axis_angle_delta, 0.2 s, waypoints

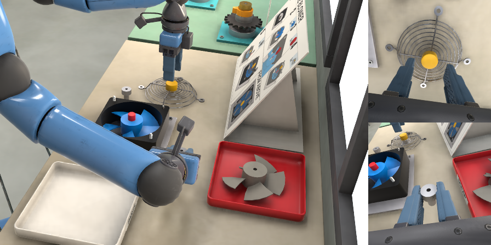R 475 -172 82, 18 88 -44, 98 -21 -1, 24. L 453 186 74, 0 0 -100, 29 96 0, 50. Base. Camera 434 -988 746, 4 81 -58, 100 -1 6

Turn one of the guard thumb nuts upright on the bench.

right position: 0.2 -0.1 0.2; rotation: 0.91 -0.36 0.20 4.1; gripper: 2.0
left position: 0.0 0.0 0.0
base: 0.0 0.0 0.0
